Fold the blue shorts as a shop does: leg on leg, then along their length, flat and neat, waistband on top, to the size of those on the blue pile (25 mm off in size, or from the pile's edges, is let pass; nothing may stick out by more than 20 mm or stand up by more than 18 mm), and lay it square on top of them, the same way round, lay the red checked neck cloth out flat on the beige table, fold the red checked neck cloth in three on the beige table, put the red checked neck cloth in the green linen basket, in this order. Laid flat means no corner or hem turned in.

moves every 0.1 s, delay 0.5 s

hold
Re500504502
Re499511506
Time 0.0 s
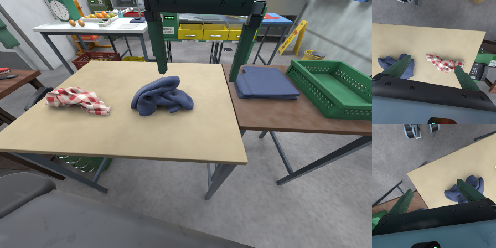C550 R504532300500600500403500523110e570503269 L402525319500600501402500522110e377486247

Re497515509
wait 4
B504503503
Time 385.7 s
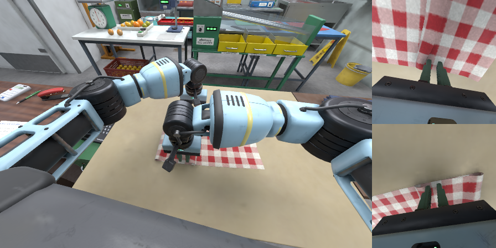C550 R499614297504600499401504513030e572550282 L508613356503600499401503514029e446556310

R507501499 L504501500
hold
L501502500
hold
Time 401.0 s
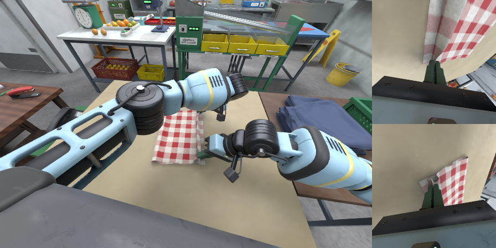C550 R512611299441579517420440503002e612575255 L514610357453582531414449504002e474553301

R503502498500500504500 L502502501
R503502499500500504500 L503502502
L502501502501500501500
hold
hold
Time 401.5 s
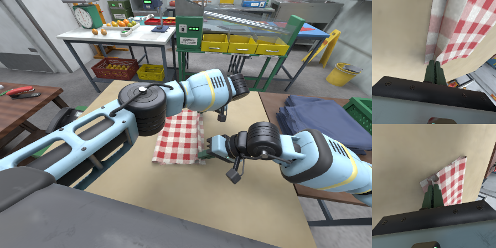C550 R512611298437575519424436502002e614577251 L515610357453582532414449504002e476553300

hold
R502496498500500500516 L501498500501501500516
R504493497 L502495499
hold
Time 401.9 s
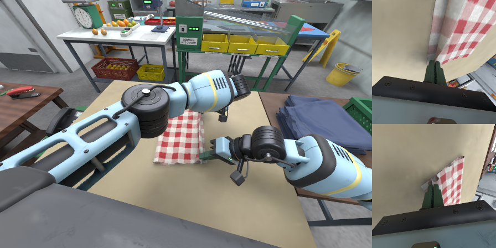C550 R513612298434573519426432502002e616578249 L516610357453582532414449504002e477554299

R501498500
hold
hold
hold
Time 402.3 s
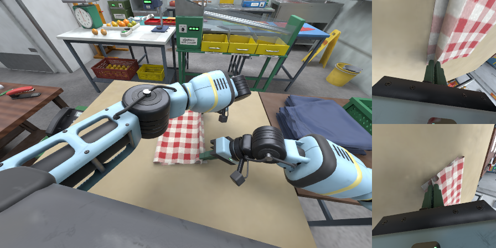C550 R514611297434573519426432502010e617577248 L516610357453582533414449504017e477553299

hold
hold
hold
R501500500
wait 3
R506501500500499499500 L506499507501501494500
R513501499499499497500 L511499514502502488500e492494505
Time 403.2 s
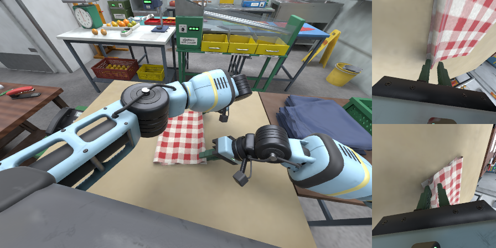C550 R515610297434573519426432502018e617577248 L516609357453581534414449504018e477553299

R518499497499499494500 L510497519502502486500e489493506
R518496496498499491500 L508496521502501487500e491495504
R516493495497499489500 L505494519501501488500
R514492495497499488500 L504492514499501489500
R512490496497499489500 L502490509498500490500
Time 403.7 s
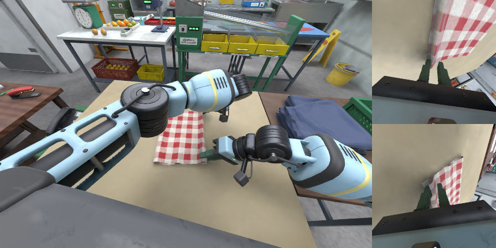C550 R516610297434573518426433502018e618576247 L518609359458584535412454504018e476552300

R510489495497500489500 L499489507497500492500
R509488495497500490500e497481511 L496488505497500493500
R508487495497499490500 L493486505496500493500
R507486495497499490500 L491485504496499492500
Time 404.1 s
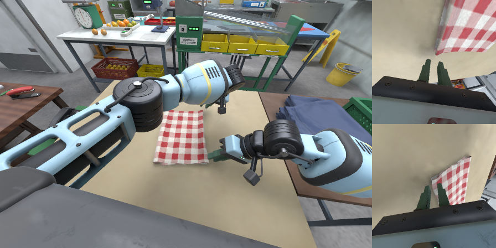C550 R524608295445582515417444503018e620570249 L521607367475589537405471505018e472550302

R506485495497499489500 L489483504496499492500
R506484494497499489500 L487482504496500493500
R505482494497499490500 L485480504496500493500
R504480494497499490500 L484479503496500493500
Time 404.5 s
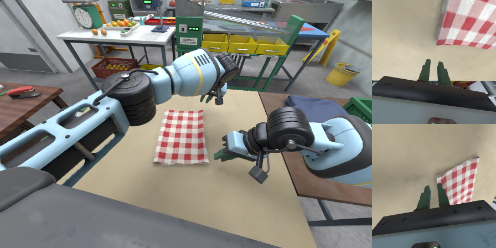C550 R528603293458590511410457505018e619562253 L520602369486593533402483506018e466547305

R503481495497500490500 L483479502497499493500
R502488497498500494500 L489487501498499496500
L496495501499500498500
hold
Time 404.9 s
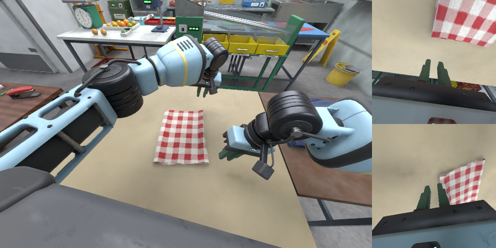C550 R531596291472596506404472505018e615555258 L515594371496596528400494506018e456544309

hold
R489507504499500497500 L504510491497500501500
R480513509499500495500 L508519482494499501500e504505499
R477517511499499494500 L510524480493499501500
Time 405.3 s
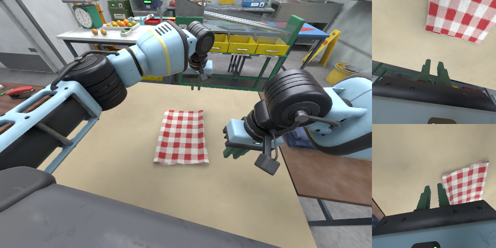C550 R532590289483598503402483505018e613550262 L510587372504597524400502505018e449543310

R480518510499499494500 L509523482494499501500
R481520509500499494500 L508524482493500501500
R483521509500500494500 L505522484493500501500
R484523508499500495500 L503522486493500501500
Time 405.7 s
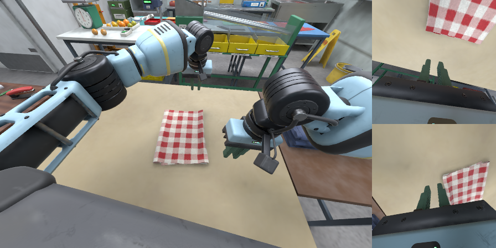C550 R529592291485599502401485505018e607551266 L511590369503598521400502506018e450544310

R486525508499500496500 L503523487493499501500
R490527506 L502525490493499501500
R495526503500500499500 L501524495495500501500
R499517501 L500516498
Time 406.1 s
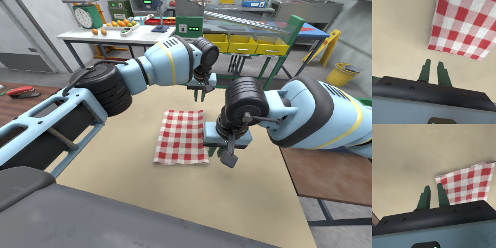C550 R520600295494600501400494504018e595553273 L514600362502599511400501504018e453549309

hold
L499500500500500500500
hold
R500500500
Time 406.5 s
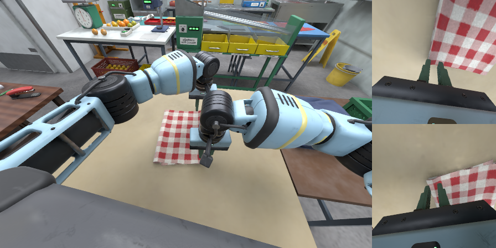C550 R515611298499600499400499504018e589558276 L515610357500600501400500503018e456555308

R500502500 L501502500
R500504500 L500505500
R500505500 L500506500
R500505500 L500506500
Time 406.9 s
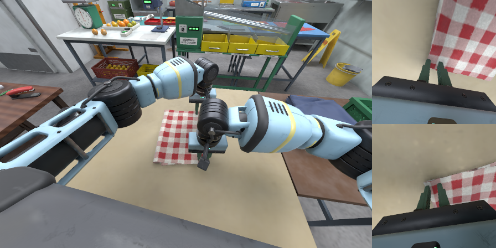C550 R515614298500600499400500504018e589559276 L515613357500600500400500504018e456555308

R500506500 L500507500
hold
hold
R500505500
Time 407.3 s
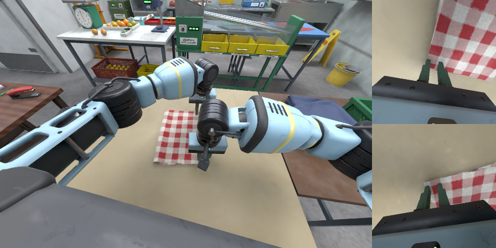C550 R515614298500600499400500504018e589559276 L515614357500600500400500504018e456556308

L500506500
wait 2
R499490500500500499500 L498491500499500500500
R497477500 L495478501
R487475501 L487475501
R477483500 L478483500
R467489501 L469489500
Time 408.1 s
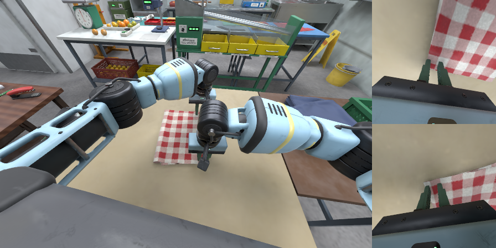C550 R515615298499600500400499504018e589559276 L516614357500600500400500504018e457556308

R460492502 L463492501
R458495502 L461496500e460497504
R459499501 L462499499
R460503501 L462502499
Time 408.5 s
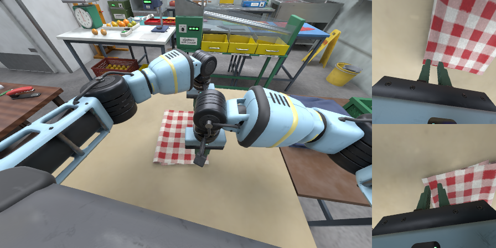C550 R510606298500600500400500504018e584555278 L510605357500600500400500504018e450553310

R459506502 L462506499
R462509502 L464509500
R467513502 L469513500
R479519502 L480519500
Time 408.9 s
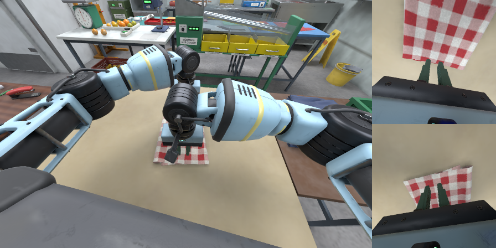C550 R493604299501600500400501504018e567553282 L494603357500600500400500504018e433552311

R489523501 L490523500
R496516500 L496517500
hold
hold
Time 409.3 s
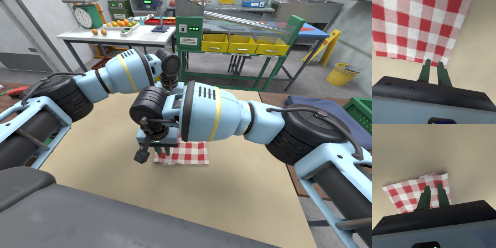C550 R477608300501600499400501504018e551555282 L479607357500600500400500504018e419555310

hold
R500501500 L500501500
R500503500 L500503500
R500504500 L500504500
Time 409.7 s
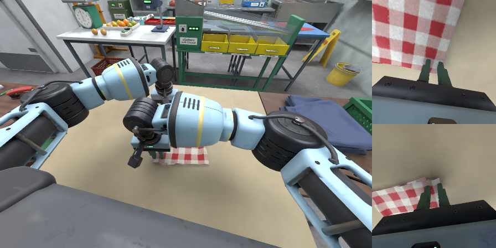C550 R474614300500600500400500504018e548558282 L476613357500600500400500504018e417558309

R500505500 L500505500
R500506500 L500506500
L500506500499500500500
hold
hold
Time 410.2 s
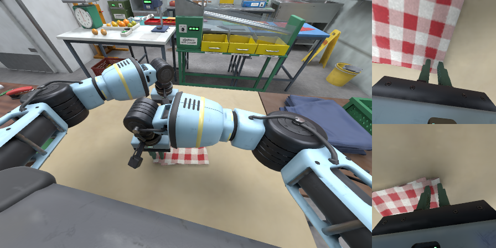C550 R474615300500600500400500504018e548558282 L476613357500600500400500504018e417558309

L500507500
R500505500
hold
hold
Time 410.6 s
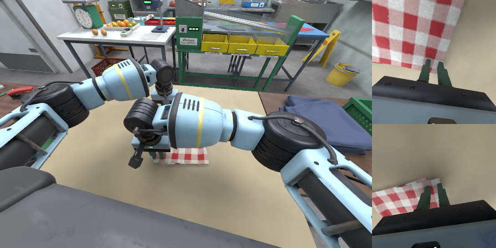C550 R474615300501600500400501504018e548558282 L476614357500600500400500504018e417559309

R500491501 L500492500
R501477501 L500479500
R502470501500500501500 L502471500
R505472500 L505472499
R511475500 L510474500
R517476500 L514476501
R522478499 L519478501
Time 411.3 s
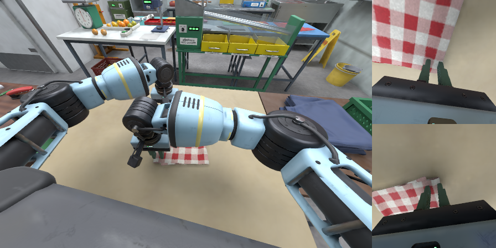C550 R474610300501600500400501504018e548556282 L476609356500600499400500504018e417557309

R527480498 L523479501
R532482498 L527481501e525485503
R534485499 L528484501
R522491499 L518491501
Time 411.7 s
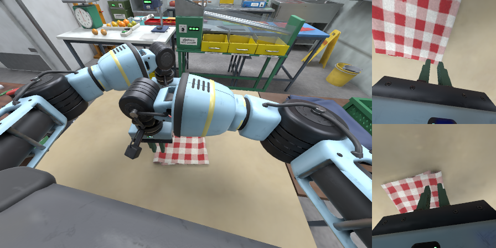C550 R478599300500600500400500504018e553550283 L480598357500600499400500504018e420552310

hold
L499500501
hold
hold
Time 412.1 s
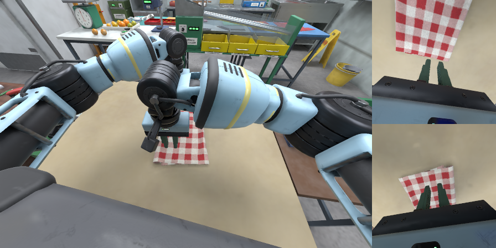C550 R491591299499600500400499504018e565547283 L491590357500600499400500504018e430546311

hold
hold
hold
hold
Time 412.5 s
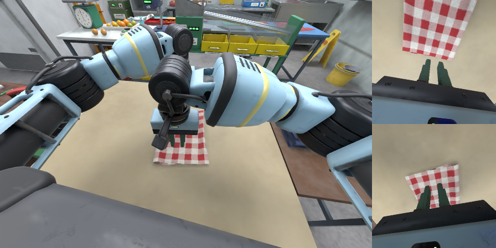C550 R493590299500600500400500504018e567546283 L492589357500600499400500504018e432546312

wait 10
R510506499500500500526 L512506498500500500526
R519512499 L525513497
R523517499 L530517497501501500500
R521518500 L526518498
R518520500 L521520498
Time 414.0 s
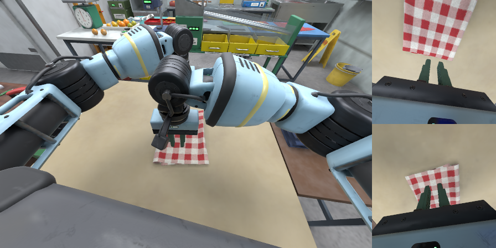C550 R493590299500600500400500504018e567546283 L492589357500600499400500504018e432546312

R517521499 L519521499
R516522499 L516523499
R514524500501499500500 L514524499
R510527500 L509527499
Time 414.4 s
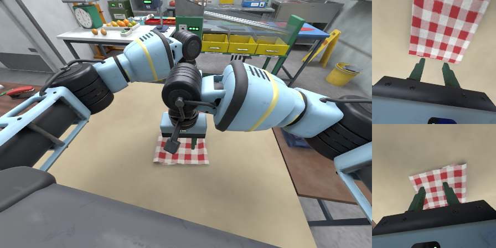C550 R500596299500600500400500504044e575550281 L502595356500600500400500505044e441549311

R505526500500500500500 L506526500
R502517500 L502517500
hold
L500500500
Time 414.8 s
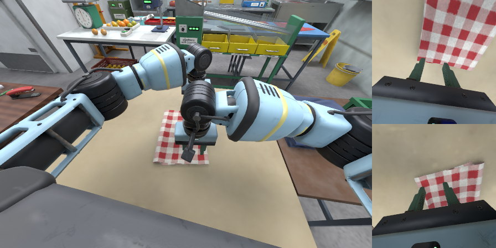C550 R507605299500600500400500504044e582556279 L509604356500600500400500505044e449554310

hold
R500500500 L500501500
R500502500 L500502500
R500503500 L500503500
